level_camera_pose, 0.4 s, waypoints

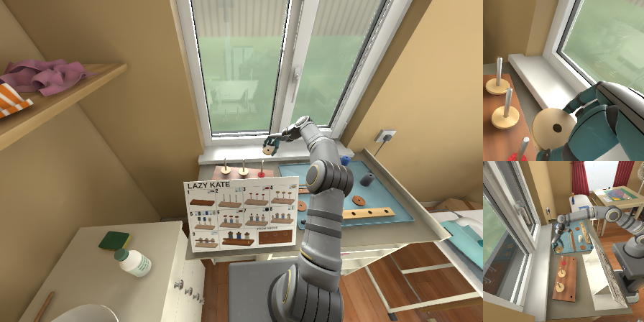R 135 521 616, -32 93 -20, -52 0 86, 35, tips 12 7 104, 12 70 106, 5 38 52. Base. Camera 717, 0 69 72, 100 0 0
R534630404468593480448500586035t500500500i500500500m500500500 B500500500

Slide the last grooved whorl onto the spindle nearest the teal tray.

R528641400466592482448498586020t501513499i501487499
